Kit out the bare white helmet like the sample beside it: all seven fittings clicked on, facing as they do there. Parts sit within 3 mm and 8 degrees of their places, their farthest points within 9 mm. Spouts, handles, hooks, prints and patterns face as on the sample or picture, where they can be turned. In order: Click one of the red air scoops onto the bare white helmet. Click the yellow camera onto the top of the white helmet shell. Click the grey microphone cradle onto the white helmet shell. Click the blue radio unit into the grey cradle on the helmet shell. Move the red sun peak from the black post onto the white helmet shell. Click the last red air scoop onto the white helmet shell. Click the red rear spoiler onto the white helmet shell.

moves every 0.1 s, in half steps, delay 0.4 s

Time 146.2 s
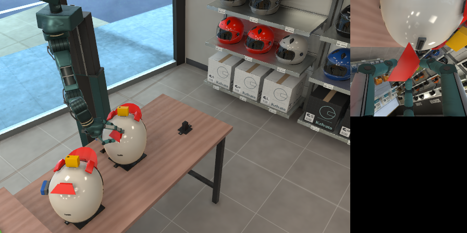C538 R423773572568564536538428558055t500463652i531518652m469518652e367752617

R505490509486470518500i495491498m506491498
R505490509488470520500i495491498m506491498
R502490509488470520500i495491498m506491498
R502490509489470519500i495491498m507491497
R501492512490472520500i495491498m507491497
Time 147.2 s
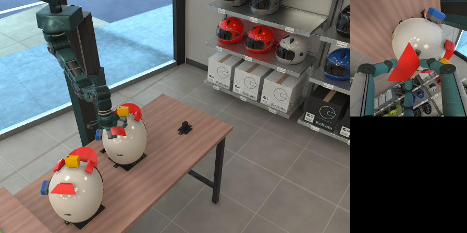C538 R424769577516589542516455588055t500463652i531518652m470518652e384737618

Ri495491498m506491498
R500500500i495491498m506491498
Ri495491498m507491497
R500502503502500499500i495491498m507491497
R499514511503500498500i495491498m507491497
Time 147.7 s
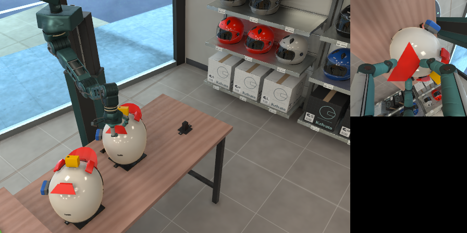C538 R424771580502592539507461592055t500463652i531518652m470518652e388738621

R499528521504502499500i495491498m506491497
R500532523i495491498m506491497
R502526519502500499500i495491498m506491497
R501518512i495491498m506491498
R501512507i495491498m506491498
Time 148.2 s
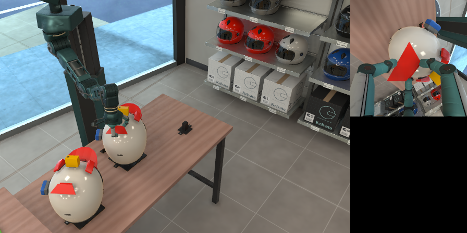C538 R424773581503592540507460591055t500463652i531518652m470518652e387739622

R499508506i495491498m506491498
R501506504i495491498m507491497
Ri495491498m507491497
Ri495491498m507491497
Ri495491498m506491497
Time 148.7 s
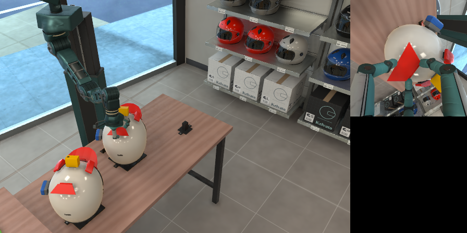C538 R424778585504591541507459591055t500463652i531518652m469518652e386746625

Ri495491498m506491498
Ri495491498m506491498
Ri495491498m506491498
R500502503t500508498i496494498m505493498
Rt500503499i499498499m502498499
Rt500499500i501500500m499500500
Rt500499500i501501500m499501500
Rt500498500i502501500m498501500
Rt500498500i502501500m498501500
Rt500495500i505503500m493504500
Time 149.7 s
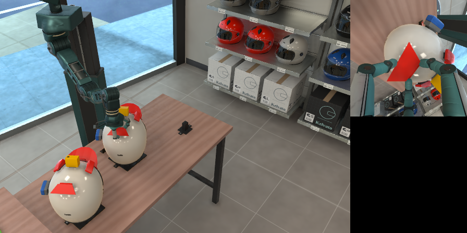C538 R424779586504591541507459591057t500462652i532518652m469518652e386747625

Rt500495500i505503500
Rt500497500
Rm498501500
R499498498i501501501
R499490493
R500484490t500502500i498499500m502499500
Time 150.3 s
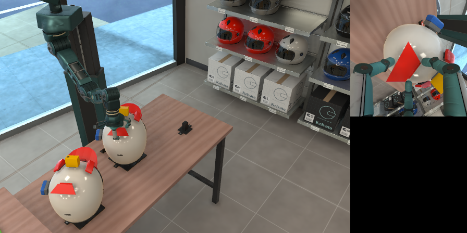C538 R424779586503591541507459591070t500456652i537521652m462522652e386747625

R500484490t500508500i493496500m507496500
R498488491t500512500i490494500m510494500
R498492494t500511500i490494500m510494500
R499498496t500511500i490494500m510494500
Rt500511500i490494500m510494500
R499502498t500511500i490494500m510494500
